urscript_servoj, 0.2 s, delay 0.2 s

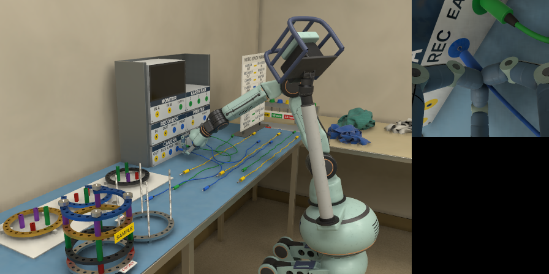R joints -26 4 106 -64 25 -104, 588 178 33, 73 0 -68, -68 1 -73, 1, tips 0 -5 129, 9 5 133, -9 4 133. Torso joints 34. Base. Camera -363 1648 606, 47 -84 -28, -87 -49 0
servoj([-0.4544, 0.0732, 1.8490, -1.1213, 0.4370, -1.8206])
rq_move(254)
set_thumb([0.000, -0.005, 0.129])
set_index([0.009, 0.005, 0.133])
set_middle([-0.009, 0.004, 0.133])
set_torso([0.034])
set_base([0.000, 0.000, 0.0000])

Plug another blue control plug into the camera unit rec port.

servoj([-0.4292, 0.1158, 1.7868, -1.0627, 0.4207, -1.8980])
rq_move(255)
set_thumb([0.000, 0.001, 0.125])
set_index([-0.006, -0.003, 0.120])
set_middle([0.006, -0.003, 0.120])
set_base([0.000, 0.000, 0.0002])
